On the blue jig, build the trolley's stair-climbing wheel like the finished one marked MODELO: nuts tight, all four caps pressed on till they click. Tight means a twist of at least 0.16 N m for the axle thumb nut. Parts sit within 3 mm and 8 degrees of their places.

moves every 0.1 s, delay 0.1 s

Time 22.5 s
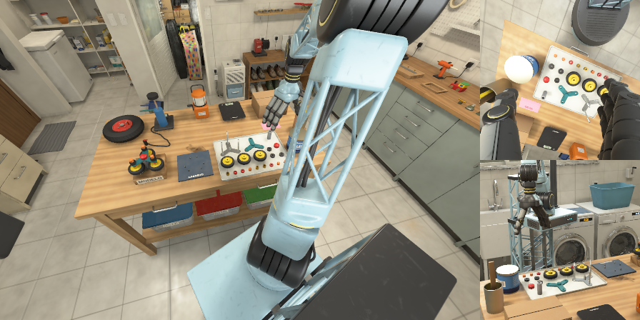C550 R554632428500600500417500444152t500408676i530590678m500590678r470590678e544511325

hold
Ri500503499r500503499
Ri500513494r500513494
Ri500520490r500520490
Ri500527483r500527483
Ri500521485r500521485
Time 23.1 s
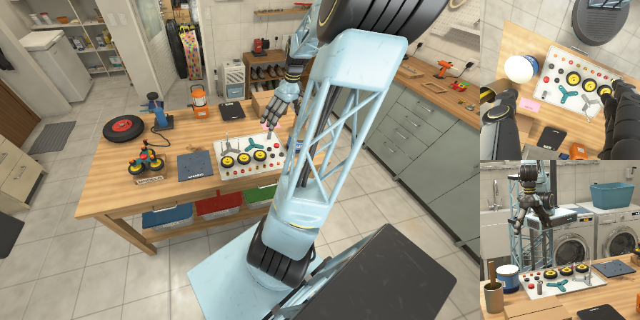C550 R554632428500600500417500444152t500407676i530610668m500590678r470610668e544511325

Ri500514489r500514489
Ri500507494r500507494
hold
hold
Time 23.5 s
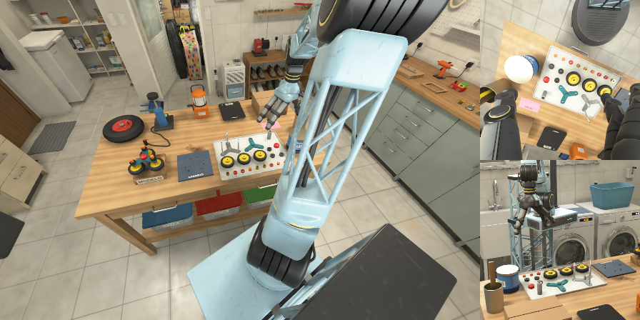C550 R554632428500600500417500444152t500407676i530624657m500590678r470624657e544511325

R494498501500501500500t500504500m500497500
R484496504500503500500t500507500m500493500
R470500507500505500500t500510500m500490500
R459509510500507500500t500510499m500490499
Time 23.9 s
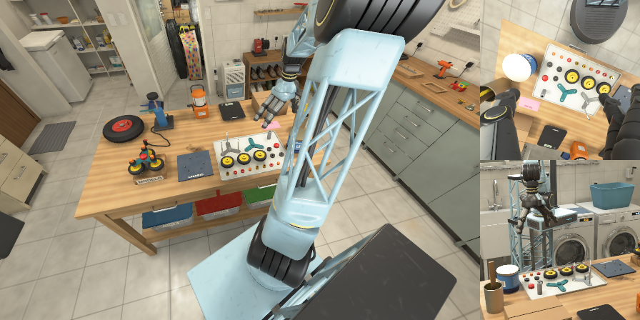C550 R547632430500600500415500448145t500414676i530624657m500583679r470624657e542511327

R453515512500509500500t500510499m500490499
R451518512500509500500t500508500m500490500
R451519511500509500500t500506500m500490500
R451520512500509500500t500506500m500489500
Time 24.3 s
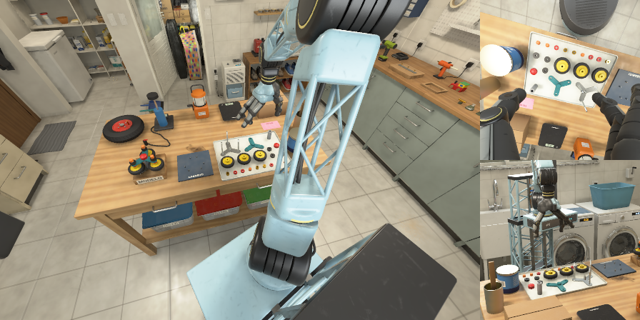C550 R526639435501600500408500460121t500425676i530624657m500570678r470624657e537514335

R452521512500508501500t500507500m500489500
R453522511501508501500t500508500m500489500
R456523510501508501500t500508499m500489500
R458524510501508500500t500508500m500489500
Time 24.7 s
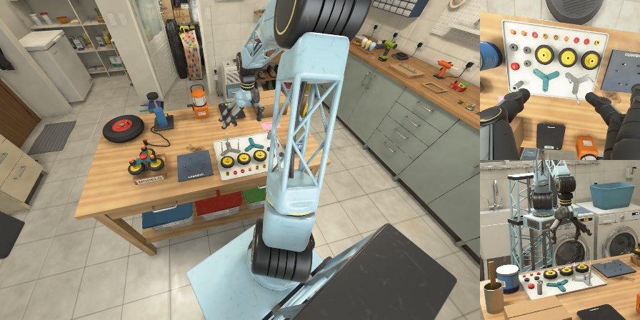C550 R505649441500600500404500472100t500433676i530624657m500556678r470624657e530519345

R462526509500507500500t500509500m500489500
R465528508500506501500t500509500m500488500
R472531507501505501500t500509500m500488500
R478533505501504500500t500509500m500488500
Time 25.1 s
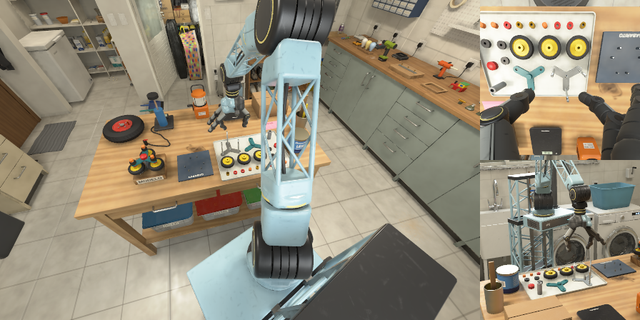C550 R490661444500600500402500482076t500442676i530624657m500542678r470624657e523526356

R485531503t500509500m500488500
R493527502t500510500m500488500
R498518500t500511500m500489500
Rt500511500m500495500
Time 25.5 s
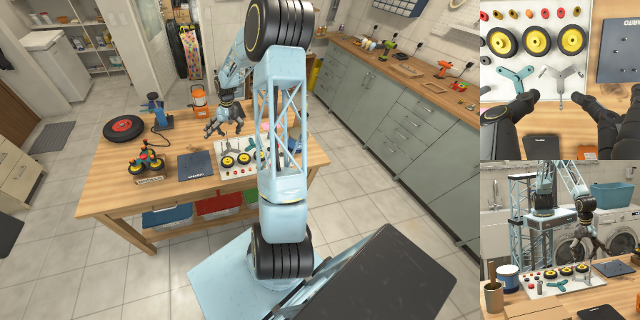C550 R486673445501600500401500484051t500453676i530624657m500528678r470624657e520531362

Rt500512500m500495500
Rt500512500
R501500500500501501500t500512500m500498500
Rt500505500m500499500
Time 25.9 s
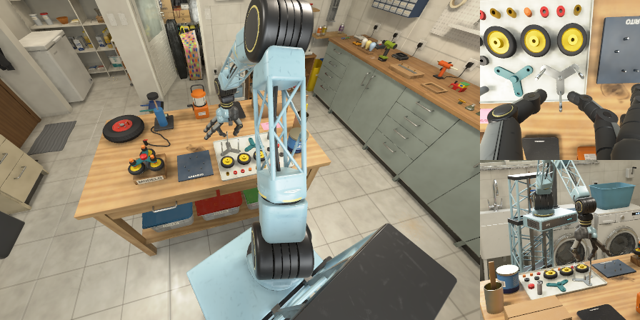C550 R486673445500600500401500484034t500467676i530624657m500524678r470624657e520531362

R500500500500500500500t500505498i500498502m500491497r500498502
Rt500502500i500501500m500499500r500501500
Rt500505500m500502501
Rt500505499i500498501m500496499r500498501
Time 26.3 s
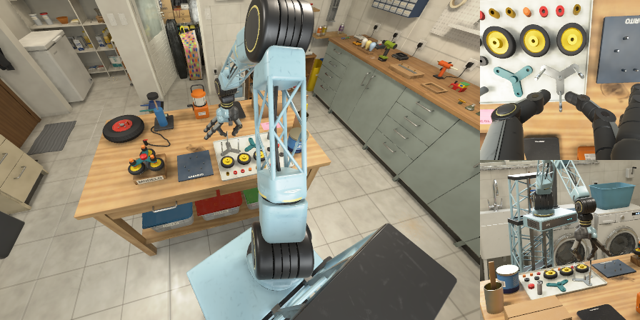C550 R486673445500600500401500484027t500471676i530625657m500521678r470625657e520531362

Rt500510497i500494505m500487495r500494505
Rt500502500i500501499m500502500r500501499
Rt500499501
R501506499i500505496r500505496
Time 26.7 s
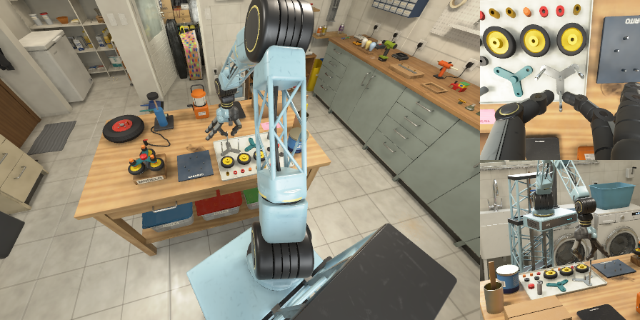C550 R486673445500600500401500484020t500476675i530620661m500519677r470620661e520531362

R501516499i500505496r500505496
R501524499i500504496m500502501r500504496
R500527500i500503497r500503497
R500528500i500503497r500503497
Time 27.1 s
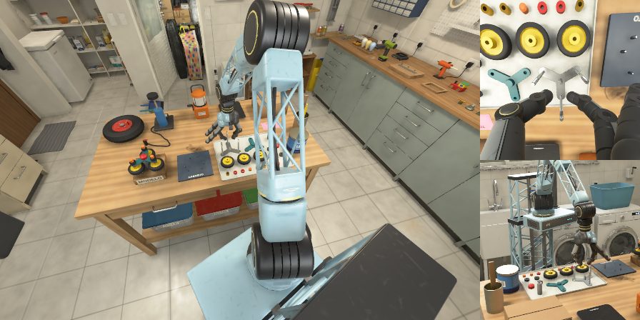C550 R487682445500600500401500484025t500475676i530622660m500523678r470622660e520535366

R500529500i500504496r500504496
R500529500
R499527500
R499522500
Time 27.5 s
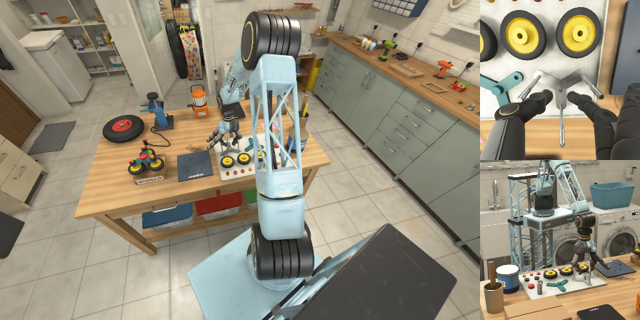C550 R486695445500600500401500484026t500475676i530622659m500524678r470622659e518541373

R500516500
R501510499
hold
Ri500502498
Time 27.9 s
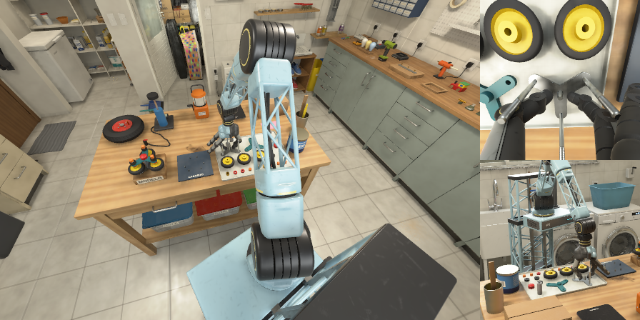C550 R486700445500600500401500484026t500475676i530622659m500524678r470622659e517543375

Ri500503497
hold
hold
Ri500505495m500499500r500503497
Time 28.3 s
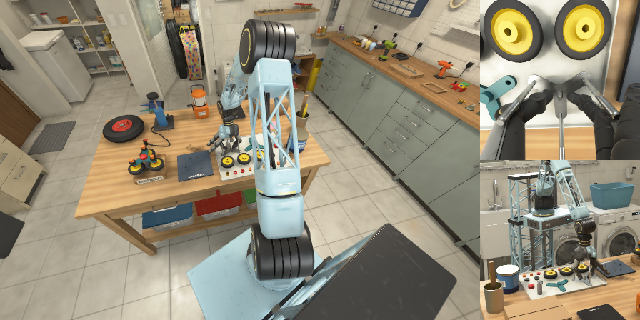C550 R487700445500600500401500484026t500475676i530622660m500524678r470622659e517543375

Rt500503500i500504497m500496500
Rt500504500i500503497m500495500
Rt500504500m500495500r500503497
Rt500504500m500494500
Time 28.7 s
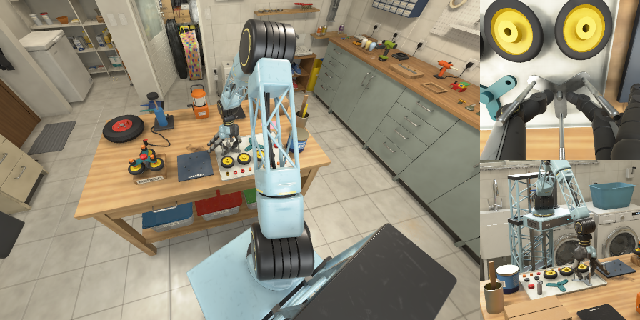C550 R487700445500600500401500484018t500478676i530624657m500519678r470621660e517543375

Rt500504500m500494500
Rt500504501m500494500
Rt500504501m500494500
R500500500t500505500m500499499
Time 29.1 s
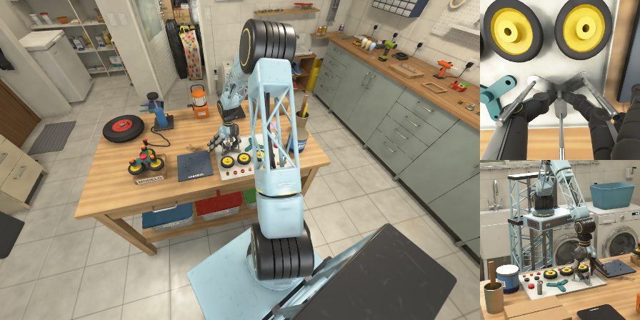C550 R487700445500600500401500484009t500481676i530625657m500514679r470620661e517543375

Rt500504498i500499501m500492496
Rt500512494i500494505m500480490r500500499
Rt500518491i500493506m500469484r500497503
Rt500519490i500492506m500468483r500494505
R500498500t500519491i500492506r500494505
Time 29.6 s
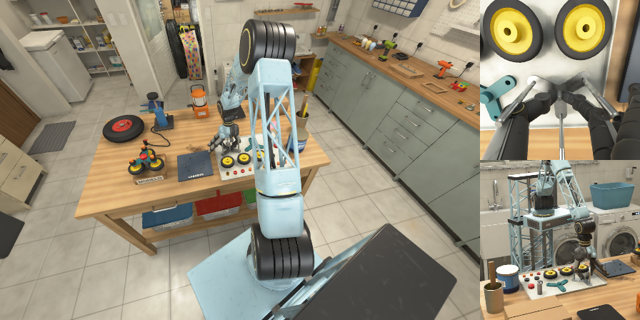C550 R487700445500600500401500484005t500483675i530619661m500512678r470617664e517543375

R500495500i500492506m500469484r500493505
R500487500i500492505
R500478500i500492505r500496503
R493471496i500492505r500496503
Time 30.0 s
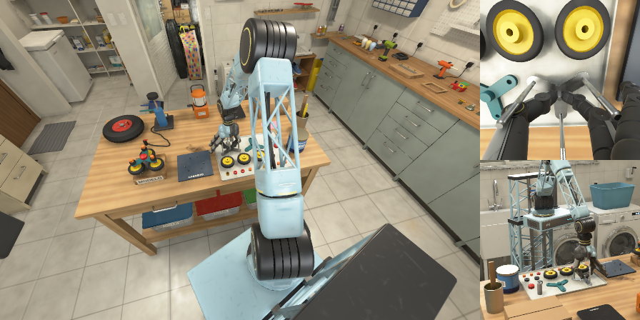C550 R487696445500600500401500484005t500484675i530609668m500512678r470610669e518541372

R482466489i500492505r500497502
R468472480i500492505r500499500
R459485474i500492504
R453497472m500470484r500499500
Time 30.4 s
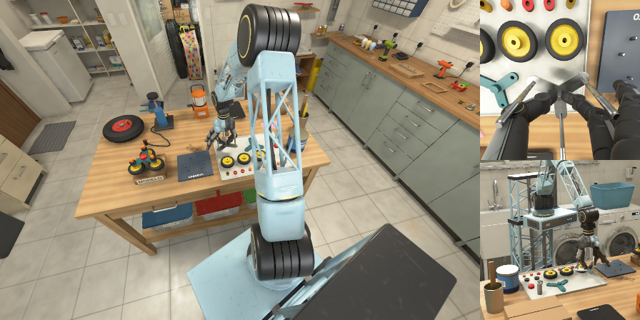C550 R477685439500600500401500484005t500483675i530601674m500512678r470606671e513534365

R452502471i500496502r500495503
R453504470i500497501r500493504
R455504471
R457506473
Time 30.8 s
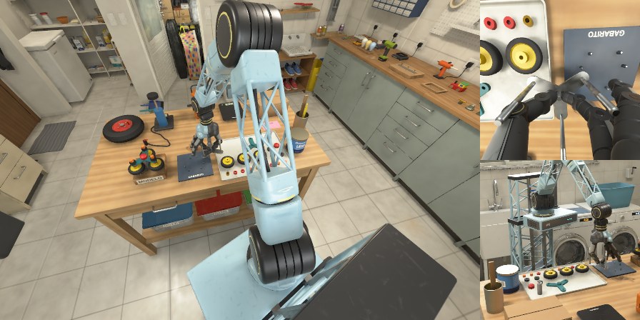C550 R456686426500600500401500484005t500483675i530595676m500512678r470602674e501533361

R459507475
R466508479r500498501
R475509484
R486507491
